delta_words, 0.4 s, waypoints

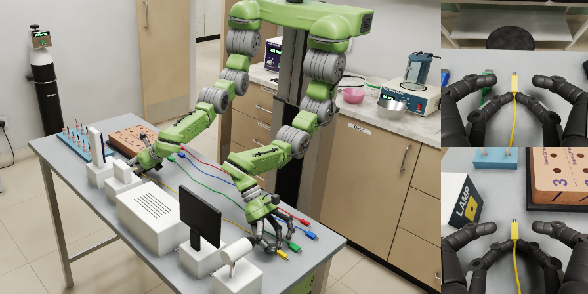R -279 772 1274, -52 70 49, 69 0 73, 44, tips 18 -30 131, 18 30 131, -18 9 144, -18 -9 144. L 187 770 863, 48 70 -53, -74 0 -67, 44, tips 18 30 130, 18 -30 130, -18 -8 144, -18 9 144. Base. Camera 799, 1 47 88, 100 -3 0

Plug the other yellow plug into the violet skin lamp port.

R right 3 up 42 near 3 ccw 2t500500500i500500500m500480488r500520489 L left 9 up 40 away 4 cw 2 open 1t500500500i500500500m500521488r500479488 B500500500
